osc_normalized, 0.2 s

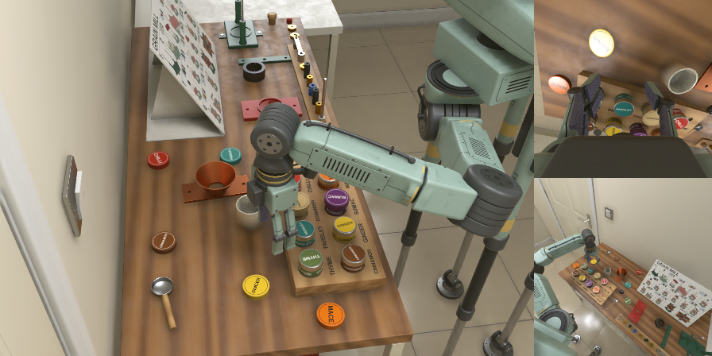R 686 108 952, -1 -1 -100, 7 -100 1, 71. Base. Camera 999 794 1817, -29 -66 -70, -92 39 1

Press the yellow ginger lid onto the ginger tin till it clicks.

[0.119, 0.107, -0.039, 0.000, -0.003, -0.212, -0.18, 0.000, 0.000, 0.000]
